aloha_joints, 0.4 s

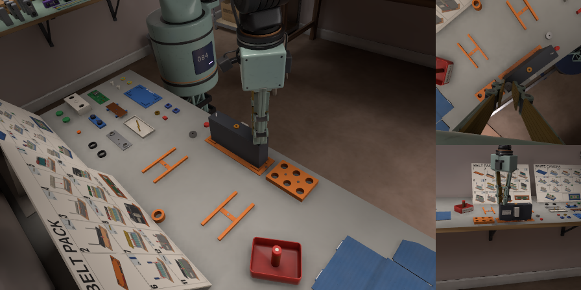R joints 27 40 102 0 38 109, 728 -349 121, 0 0 -100, -70 71 0, 22. Torso joints 144. Base. Camera 1051 -761 606, -54 46 -71, 71 70 -9
[0.463, 0.699, 1.772, 0.001, 0.669, 1.896, 0.13, 0.144, 0.000, 0.000, 0.000]

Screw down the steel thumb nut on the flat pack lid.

[0.463, 0.699, 1.772, 0.001, 0.668, 2.541, 0.09, 0.144, 0.000, 0.000, 0.000]
